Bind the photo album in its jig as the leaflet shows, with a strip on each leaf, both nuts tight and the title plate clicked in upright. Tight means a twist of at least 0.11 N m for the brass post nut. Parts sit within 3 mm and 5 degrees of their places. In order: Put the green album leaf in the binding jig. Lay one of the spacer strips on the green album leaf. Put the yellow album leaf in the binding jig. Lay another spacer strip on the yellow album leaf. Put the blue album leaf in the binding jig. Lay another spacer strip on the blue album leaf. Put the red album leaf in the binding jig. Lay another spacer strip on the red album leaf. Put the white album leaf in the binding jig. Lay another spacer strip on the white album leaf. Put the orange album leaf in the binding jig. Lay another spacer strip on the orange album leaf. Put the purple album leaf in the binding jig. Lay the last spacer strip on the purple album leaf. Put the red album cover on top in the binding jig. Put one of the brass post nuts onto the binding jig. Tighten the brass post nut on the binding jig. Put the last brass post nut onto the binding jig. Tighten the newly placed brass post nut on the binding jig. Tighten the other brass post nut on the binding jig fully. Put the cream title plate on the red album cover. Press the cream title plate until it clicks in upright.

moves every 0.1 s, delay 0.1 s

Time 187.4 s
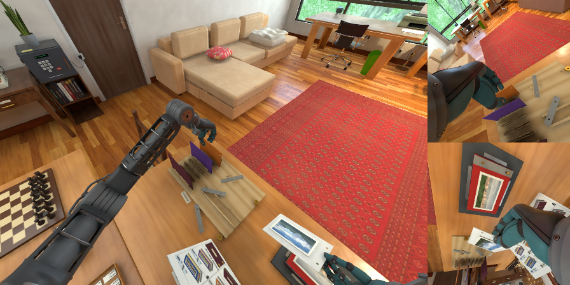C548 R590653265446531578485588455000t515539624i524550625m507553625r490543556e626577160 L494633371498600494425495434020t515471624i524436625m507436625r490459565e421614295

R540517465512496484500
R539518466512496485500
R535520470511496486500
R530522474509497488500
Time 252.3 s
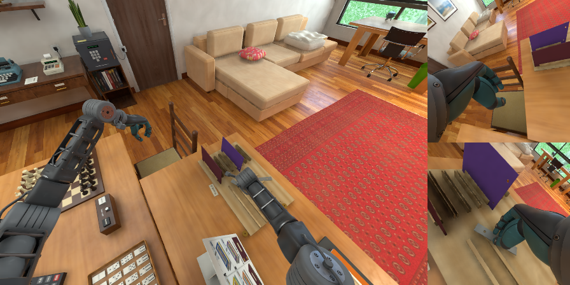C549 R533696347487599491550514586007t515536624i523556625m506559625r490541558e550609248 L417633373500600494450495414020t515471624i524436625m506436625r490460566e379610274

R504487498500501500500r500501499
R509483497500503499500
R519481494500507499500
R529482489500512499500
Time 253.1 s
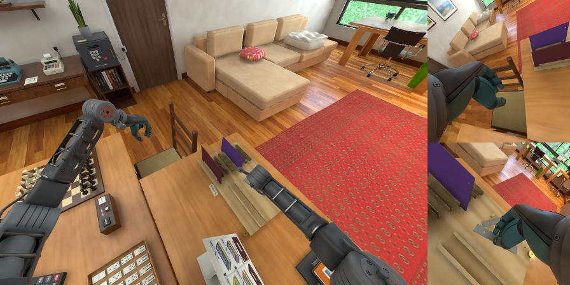C549 R549684340488599494568513572006t515536624i523556625m506559625r490542556e573605245 L417633373500600494450495414020t515471624i524436625m506436625r490460566e379610274

R546487473499519499500
R545489471499520499500e532498479
R543489469498520499500
R542490467498520499500
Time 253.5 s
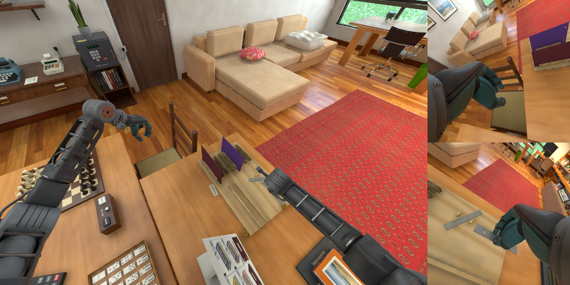C549 R569679329488599497586512550006t515536624i523556625m506559625r490542556e588603237 L417633373500600494450495414020t515471624i524436625m506436625r490460566e379610274

R541489466499519499500
R540491464499519499500
R539492462498520498500
R537492461498520498500
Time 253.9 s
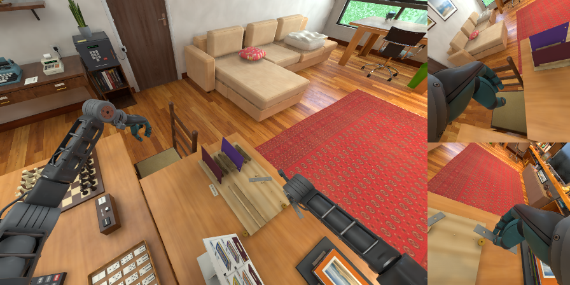C549 R586674314489599499597511524006t515536624i523556625m506559625r490542556e600601227 L417633373500600494450495414020t515471624i524436625m506436625r490460566e379610274

R535492460499519499500
R534494458499519499500
R532495456499520499500
R530495455499520499500
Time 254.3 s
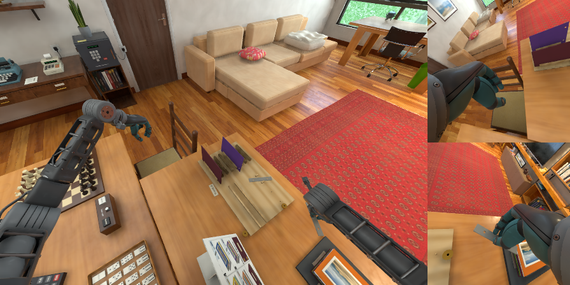C549 R602671297491600501599509495006t515536624i523556625m506559625r490542556e610599215 L417633373500600494450495414020t515471624i524436625m506436625r490460566e379610274

R529495454498519499500
R527496453498519499500
R525497452499520498500
R523498451499520498500
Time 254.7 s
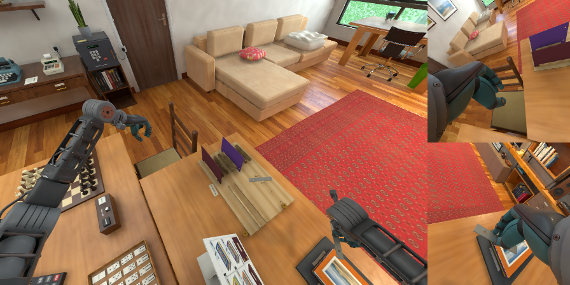C549 R614669278493600501594507467006t515536624i523556625m506559625r490542556e617597201 L417633373500600494450495414020t515471624i524436625m506436625r490460566e379610274

R521499450498519499500
R520499450499519499500
R517500448499520499500
R514501447499520499500
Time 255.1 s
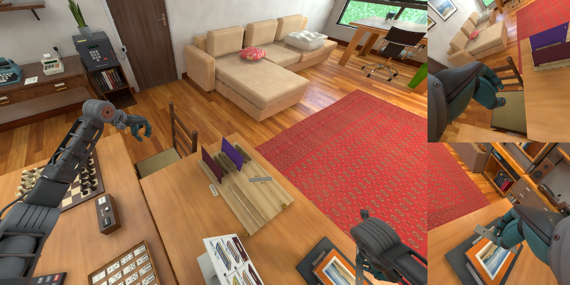C549 R623668257496600502581505442006t515536624i523556625m506559625r490542556e621593187 L417633373500600494450495414020t515471624i524436625m506436625r490460566e379610274

R511503449499518499500
R510506453499517499500
R507509463499514499500
R504511474499510500500
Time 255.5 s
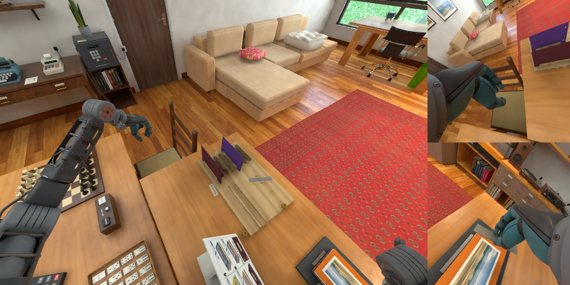C549 R628669236498600502563503422006t515536624i523556625m506559625r490542556e623588172 L417633373500600494450495414020t515471624i524436625m506436625r490460566e379610274

R502511486499505500500
R501509494
R501505499
R500502500
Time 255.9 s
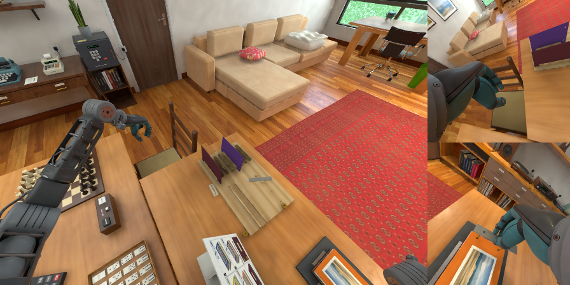C549 R629674229499600501555502417006t515536624i523556625m506559625r490542556e623588169 L417633373500600494450495414020t515471624i524436625m506436625r490460566e379610274

hold
hold
R500501500
R500503500500501500500
R501506500500502500500
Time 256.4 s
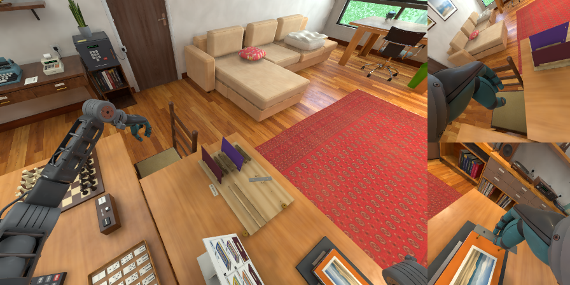C549 R629674229499600501555502417006t515536624i523556625m506559625r490542556e623588169 L417633373500600494450495414020t515471624i524436625m506436625r490460566e379610274

R501510500500503499500
R501513500
R500511500501501500500
R500506500
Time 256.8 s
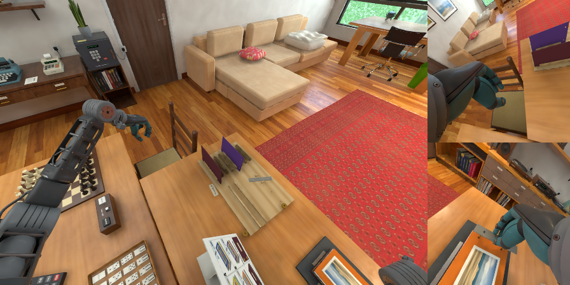C549 R630678229500600501553501415006t515536624i523556625m506559625r490542556e623590171 L417633373500600494450495414020t515471624i524436625m506436625r490460566e379610274

hold
R500501500
hold
hold
hold
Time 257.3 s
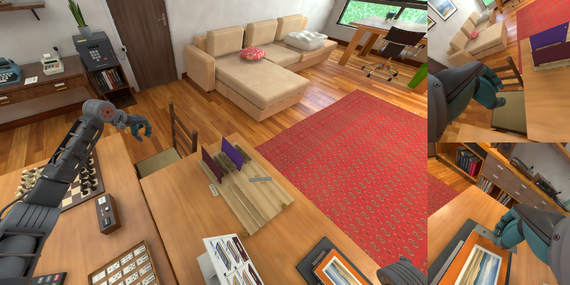C549 R630680229499600502553502415006t515536624i523556625m506559625r490542556e623590171 L417633373500600494450495414020t515471624i524436625m506436625r490460566e379610274

R500501500
hold
R500503500
R500504500
R500505500
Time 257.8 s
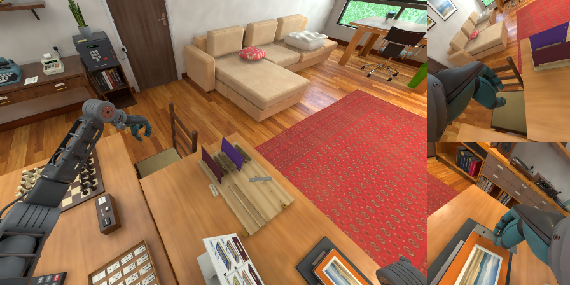C549 R630681229499600502552502415006t515536624i523556625m506559625r490542556e622590171 L417633373500600494450495414020t515471624i524436625m506436625r490460566e379610274

R500505500
R500504500
R500504500
R501503500500500499500
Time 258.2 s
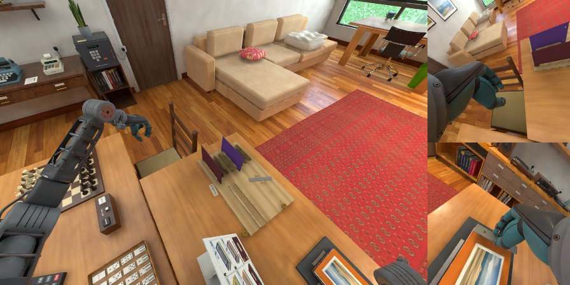C549 R630683229499600502553502415006t515536624i523556625m506559625r490542556e622591171 L417633373500600494450495414020t515471624i524436625m506436625r490460566e379610274

hold
hold
hold
R500502500
R500504500
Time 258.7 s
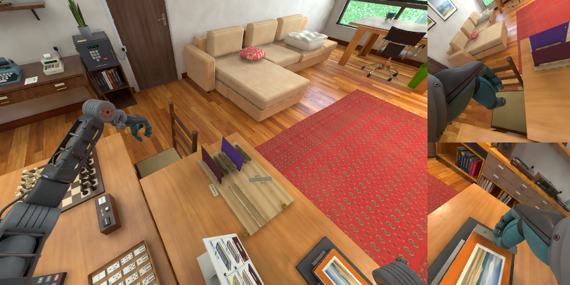C549 R630683229500600502553502415006t515536624i523556625m506559625r490542556e622592172 L417633373500600494450495414020t515471624i524436625m506436625r490460566e379610274

R499506500
R499507500
R500507500
R500505500r500501500
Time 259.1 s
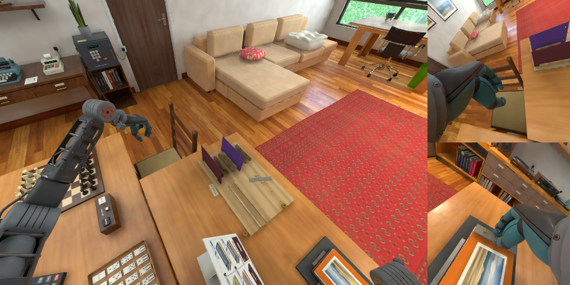C549 R630686229500600502552502415006t515536624i523556625m506559625r490542556e622593172 L417633373500600494450495414020t515471624i524436625m506436625r490460566e379610274

Rt501504498i500500499m500499499r500500502
Rt501498500i500505500m500503500r500499505
Rt500494500i501508500m500505500r500499505
Rt500492501i500507501m500505501r500498507
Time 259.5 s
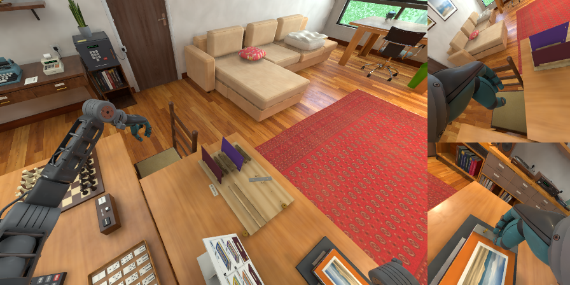C549 R630687229500600502553502415009t515536624i523559624m506560625r490542559e622593173 L417633373500600494450495414020t515471624i524436625m506436625r490460566e379610274

Rt500494501r500499505
R500499500t500498500m500501500r500499504
R500498500
R500496500
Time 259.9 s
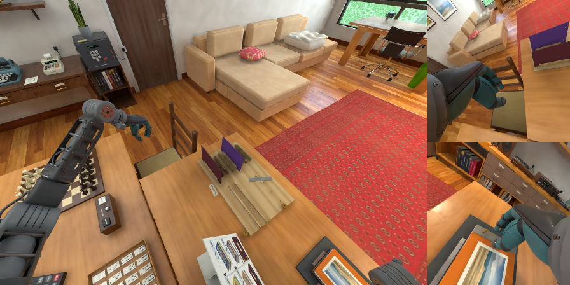C549 R630686229500600502553502415020t515529624i523564625m506564625r490540565e622593173 L417633373500600494450495414020t515471624i524436625m506436625r490460566e379610274

R500491500
R500484500
R500477500
R501474500
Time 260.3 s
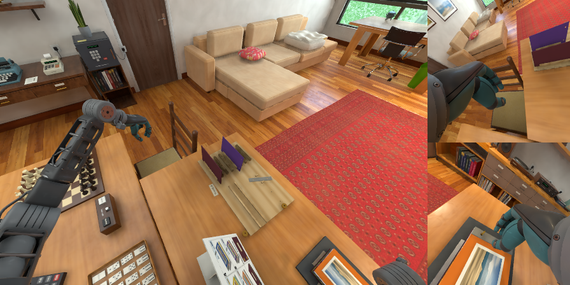C549 R630682229500600502553502415020t515529624i523564625m506564625r490540566e622592171 L417633373500600494450495414020t515471624i524436625m506436625r490460566e379610274

R500479500
R500486500
hold
R500498500
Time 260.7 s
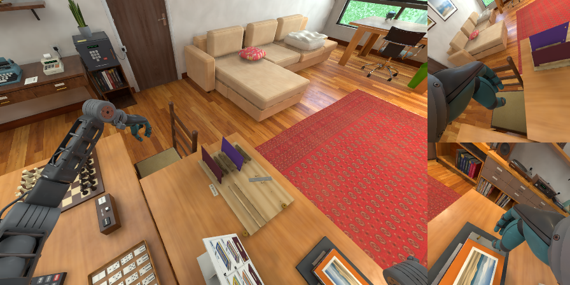C549 R630674229500600502553502415020t515529624i523564625m506564625r490540566e623588169 L417633373500600494450495414020t515471624i524436625m506436625r490460566e379610274

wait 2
B503498495
B511492481
B520485463
B527481451
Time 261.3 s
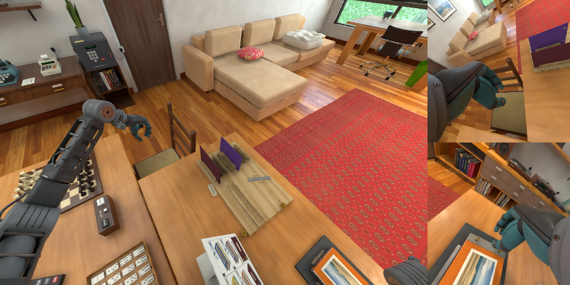C549 R630674227500600502552502414020t515529624i523564625m506564625r490540566e624588168 L419633374499600494449494414020t515471624i524436625m506436625r490460566e381610276

B528482451
B522488463
B511495483
hold
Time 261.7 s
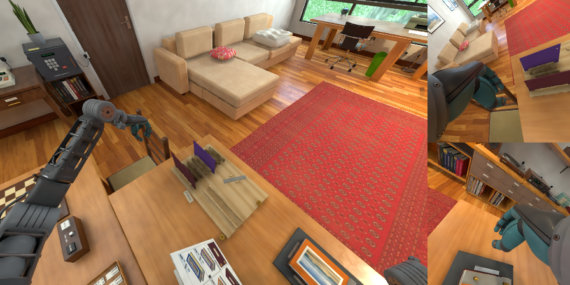C549 R636674230500600502551502414020t515529624i523564625m506564625r490540566e627589170 L425634378500600494449495414020t515471624i524436625m506436625r490460566e385611279

hold
hold
hold
hold
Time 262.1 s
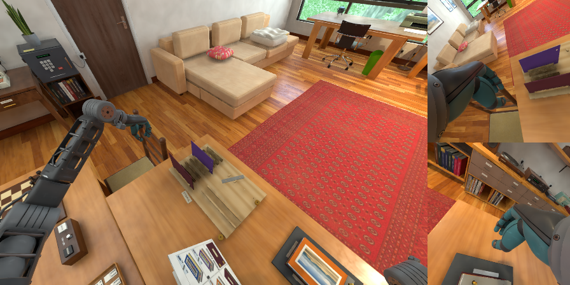C548 R634673234500600502553502415020t515529624i523564625m506564625r490540566e627588174 L421633379500600494450494414020t515471624i524436625m506436625r490460566e383610280

hold
L505502501500501500500
L511504502500502500500
L522508504500503500500
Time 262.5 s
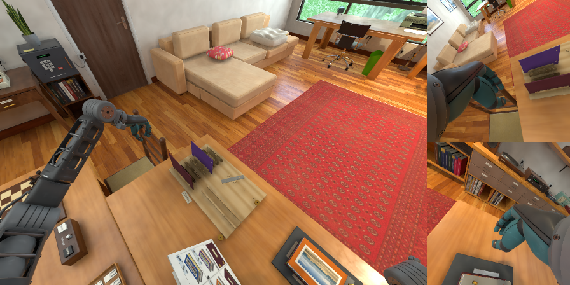C548 R634673234500600502553502415020t515529624i523564625m506564625r490540566e627588174 L422633379500600494450495414020t515471624i524436625m506436625r490460566e384610280

L531511506500504500500
L541515507500506500500
L547518509500507500500
L550519509500508500500
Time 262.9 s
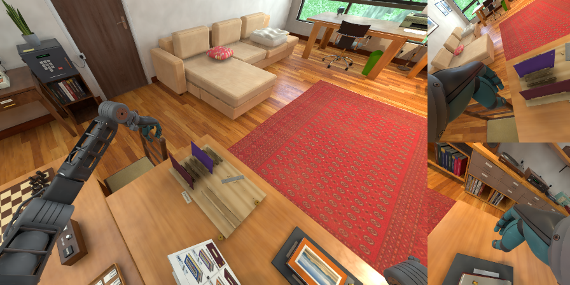C548 R634673234500600502553502415020t515529624i523564625m506564625r490540566e627588174 L434638381499600494445494417020t515471624i524436625m506436625r490460566e391612284

L550519509501507500500
L550518509501507500500
L549519509500507500500
L550518509500508500500
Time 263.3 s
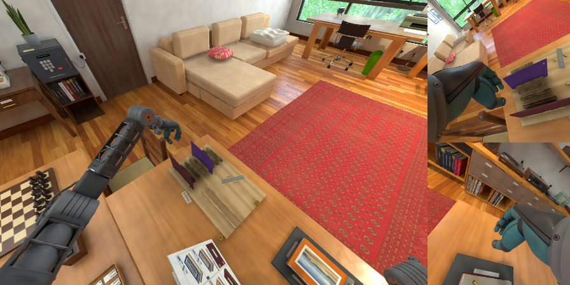C548 R634673234500600502553502415020t515529624i523564625m506564625r490540566e627588174 L455646385498600494436494423020t515471624i524436625m506436625r490460566e404615290

L549518509501508500500
L544516508501507500500
L536514507500505500500
L525509505500503500500
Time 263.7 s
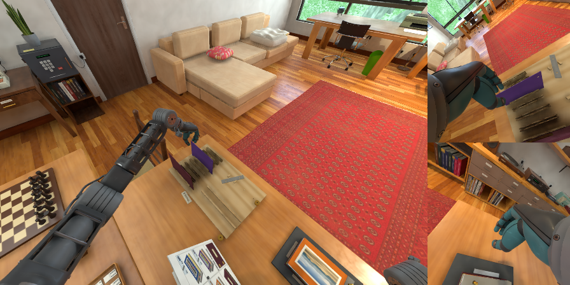C548 R634673234500600502553501415020t515529624i523564625m506564625r490540566e627588174 L476653388498600494428494431020t515471624i524436625m506436625r490460566e420614295

L516506503501502500500
hold
L501501500
L500500500
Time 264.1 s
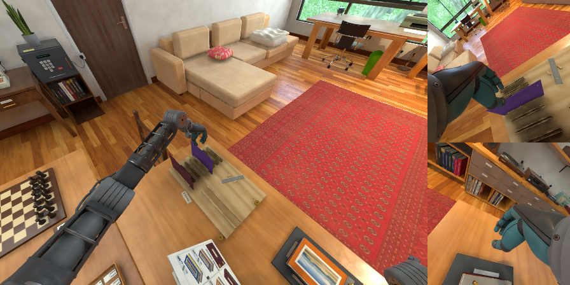C548 R634673234500600502553502415020t515529624i523564625m506564625r490540566e627588174 L483656390497600495425495434020t515471624i524436625m506436625r490460566e427612297

hold
hold
L500503500
L500508500
L501515499
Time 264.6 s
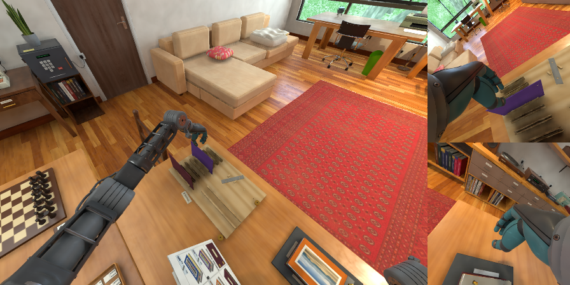C548 R634673234500600502553502415020t515529624i523564625m506564625r490540566e627588174 L483656390498600495425495434020t515471624i524436625m506436625r490460566e427612297

L501520498
L501522498
L500520499
L500517499
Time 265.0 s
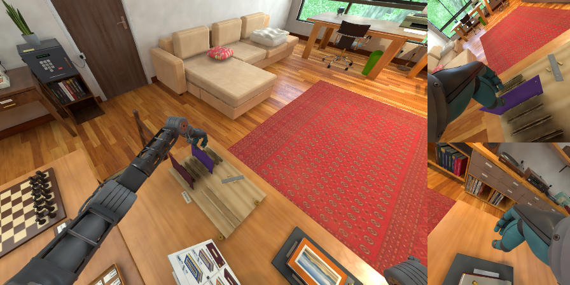C548 R634673234500600502553502415020t515529624i523564625m506564625r490540566e627588174 L484665389498600495425495434020t515471624i524436625m506436625r490460566e428614296

L499514499t500495500i500505500m500504500
L500510499
L500506500i500505500m500504500
Lt500496500i500505500m500504500
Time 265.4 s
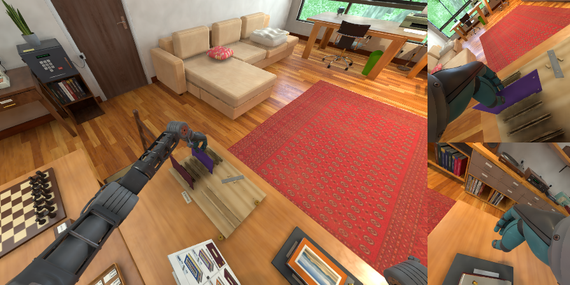C548 R634673234500600502553502415020t515529624i523564625m506564625r490540566e627588174 L484670389498600495425495434012t515467624i524440625m506439625r490460566e429615295

Lt500496500i500505500m500504500
Lt500496500i500506500m500504500
L500500500t500496500i500506500m500504500
Lt500496500m500504500
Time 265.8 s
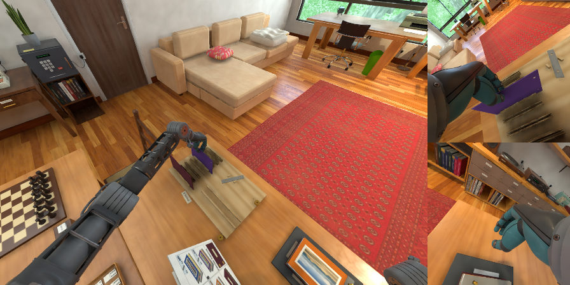C548 R634673234500600502553502415020t515529624i523564625m506564625r490540566e627588174 L484670389498600495425495434003t515463624i524446626m506444625r490460566e429615295

Lt500498500i499502499m500504500
Lt500497499i499504499m500501500
Lt501491496i498506497m500502498r500500499
R499500500t500499500i500501500m500501500 Lt501484494i498509497m499505497r500500497
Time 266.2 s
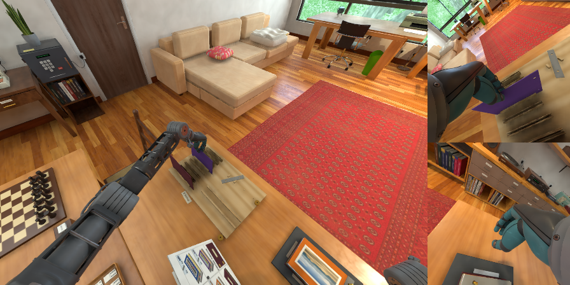C548 R634673234500600502553502415020t515529624i523564625m506564625r490540566e627588174 L484670389498600495425495434000t515462625i524448626m506447625r490460566e429615295

R495499500500501502500 L500498500t502483493i497509496m499506496
R489497500501502504500 L500494500r500500497
R479494500502505507500 L500486501t502484494i497510496r500500497
R468492499503507510500 L501478501m500505498
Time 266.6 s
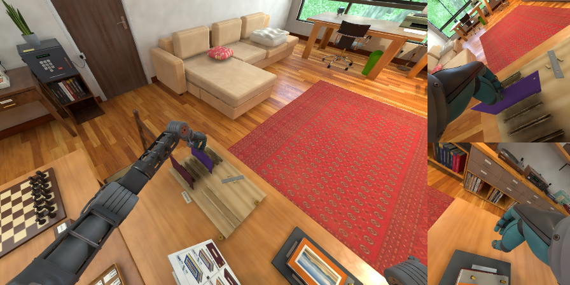C548 R631673234496600503551504414021t515529624i523565625m506565625r490540566e627587174 L484669389498600495425495434000t515460624i524448626m506448624r490459562e429615295

R459490501504509513500 L501468502r500500497
R454489504505510515500 L501461502
R452488507505511516500 L501454503m500506497r500499497
R452487510505511516500 L502451502
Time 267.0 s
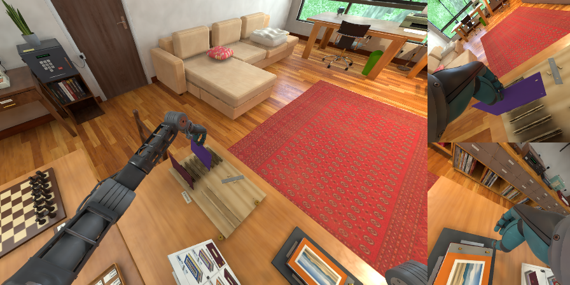C548 R613668235479597511537518409021t515529624i523565625m506565625r490540566e627586172 L484655390498600495425495434000t515460624i524449626m506447625r490459559e427613297

R453486514504511516500 L504455497500500499500
R454486518504511516500 L507463490501500498500r500499499
R455486521505511517500 L512475477501499496500
R457486523505511517500 L518486466502498494500e480520486
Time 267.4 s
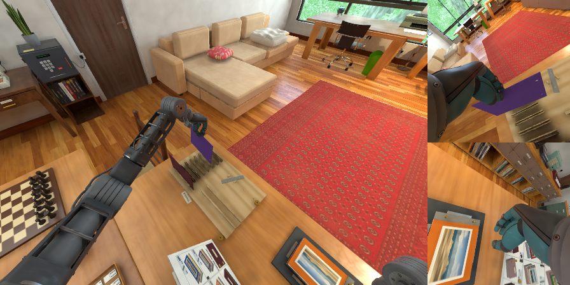C548 R592662241461589521517530406021t515529624i523565625m506565625r490540566e627586173 L486637387500600497425497433000t515460624i524449626m506447625r490458557e425609299

R459486526505511516500 L522497456503498493500r500499499
R461486530505511516500 L524502451503498492500
R464487533505511516500e499508516 L525504449503498491500
R466487535505511516500 L525504448503498491500
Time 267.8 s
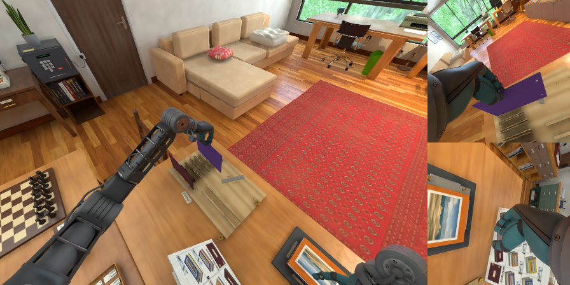C548 R575655253446577534494537407022t515529624i523565625m506565625r490540566e627589177 L495635369510599501428508431000t515460624i524449626m506447625r490457556e417619291

R469487538506511516500 L525504448504497491500
R471487540505511516500 L525504449504497491500
R474488542505511516500 L525504449503498491500
R477488544505511516500 L524504450503498491500
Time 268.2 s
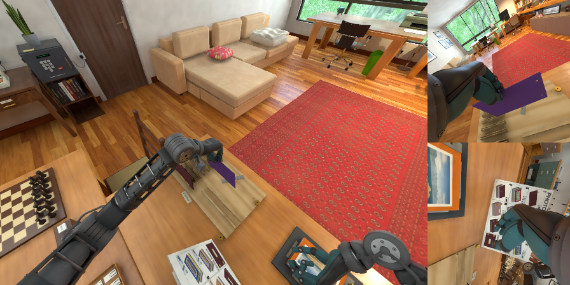C548 R561650270437561548471539413022t515529624i523565625m506565625r490540566e626594185 L506637348522597508433521428000t515460624i524449626m506447625r490457556e412631279

R480489545505511516500 L522503454503498492500
R483489545506511515500 L519503460503499494500
R487490543505510514500 L513502472502499495500
R491492537504508512500 L508501483
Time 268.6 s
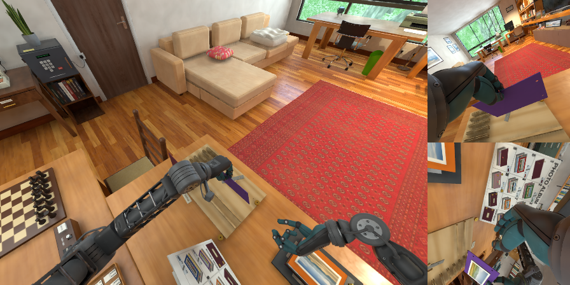C548 R553644289434542562449536422022t515529624i523565625m506565625r490540566e622602195 L515638330532594513438531428000t515460624i524449626m506447625r490457556e412639268

R494495526503506508500 L504501492500500499500
R496497516502504505500
R499499508 L500500500
R500500503501501501500
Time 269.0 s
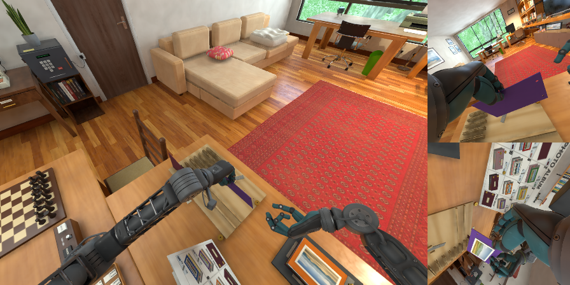C548 R551642299435533568440532427022t515529624i523565625m506565625r490540566e619607200 L516638327534593513439532427000t515460624i524449626m506447625r490457556e412641264

hold
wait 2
R499500500
hold
hold
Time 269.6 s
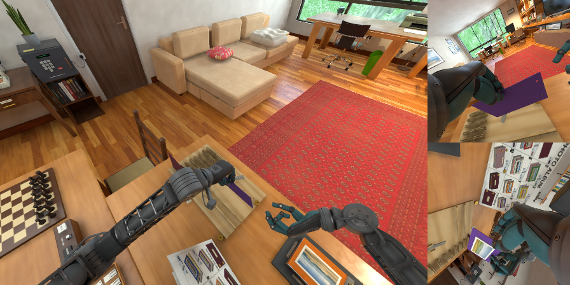C548 R551642300435532569439532427022t515529624i523565625m506565625r490540566e618607200 L516638327534593513439532427000t515460624i524449626m506447625r490457556e412641264

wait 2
R497502501499501501500
R492505503499502502500
R484510506498504505500
R478513508497506506500
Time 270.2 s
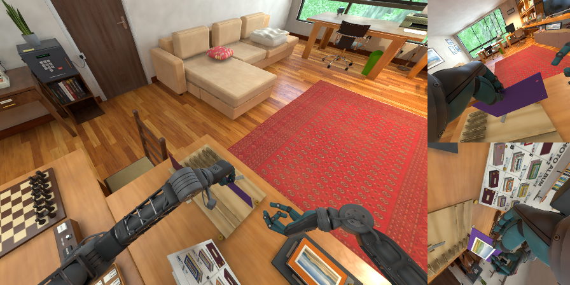C548 R549643301436531570437530428022t515529624i523565625m506565625r490540566e618608201 L516638327534593513439532427000t515460624i524449626m506447625r490457556e412641265

R476514510497506506500
R478512511498505505500
R483509511
R488506511499501501500t500504500i500495500m500495500
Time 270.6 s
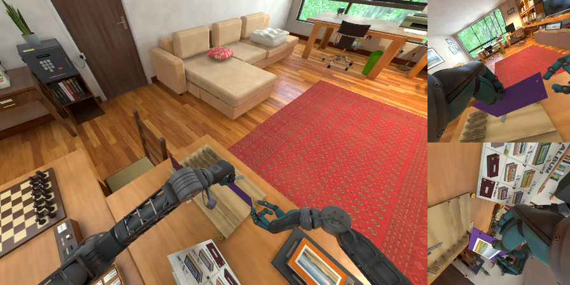C548 R539648305439529573430522432022t515529624i523565625m506565625r490540566e614614204 L516638327533593513439532427000t515460624i524449626m506447625r490457556e412641265

R493503509
R495503506t500504500i500495500m500495500
Rt500504500i500495500m500495500 Lt503485494m499507496
Ri500495500m500495500
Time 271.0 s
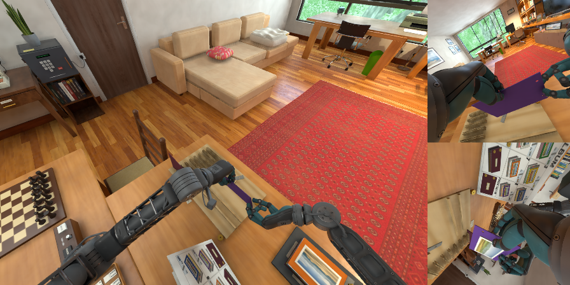C548 R536650308439529573430522432012t515533624i523560625m506560625r490540566e611616208 L516638327533593513439532427000t515460624i524449626m506447625r490457556e412641264

Rt500504500i500495500m500495500
Rt500504500i500494500m500495500
Rt500504500i500494500m500495500
Rt500504500m500496500
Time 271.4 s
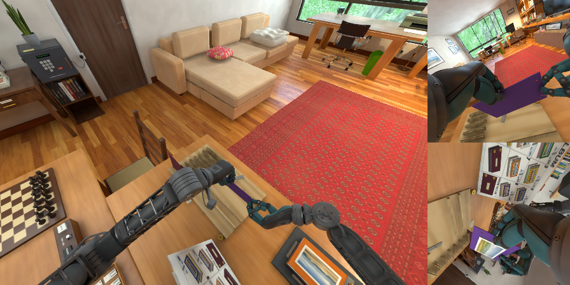C548 R536650308439529573429522432002t515537624i524554626m506554625r490540566e611616208 L516638327534593513439532427000t515460624i524449626m506447624r490457556e412641265

Rt500501500i500498499m500499500
Rt501507497i499496498m500498498r500500499
Rt501513495i498494497m500495496r500500497 Lt502489496i498507497m500505497
Rt502517494i498492497m500493496 Lt501496499i499502499m500502499
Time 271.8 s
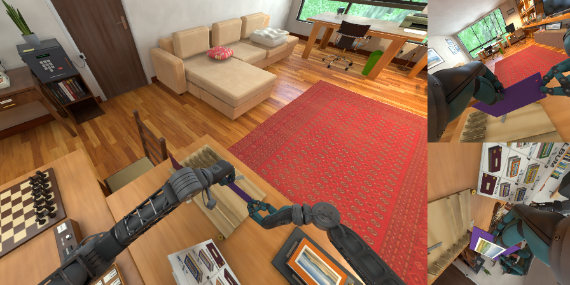C548 R536650308439529573429522432000t515538624i524552625m506552625r490540565e611616208 L516638327534593513439532427000t515460624i524449626m506447624r490457556e412641265

Rt502516494r500500497 Lt500501500i500499500m500499500
Ri498492497m499493497r500500497 Lt500503500i500497500m500497500
Lt500505500i500494501m500495500
Rr500500497 Lt500511500i500484501m500490500r500502504
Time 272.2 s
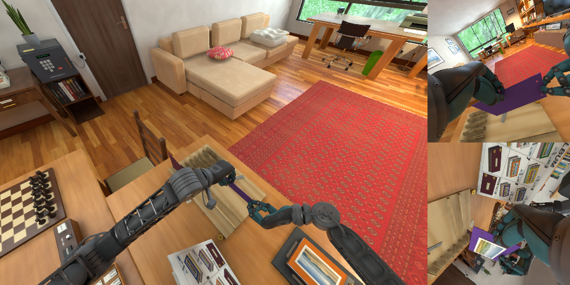C548 R536650308439529573430522432000t515540624i523551626m507552625r490540561e611616208 L516638327534593513439532427002t515463624i524447626m506445624r490457556e412641265

Lt500507500i500489500m500492501r500501505
Rm499492495r500501497 Li500494499r500501506
Lr500501506
hold
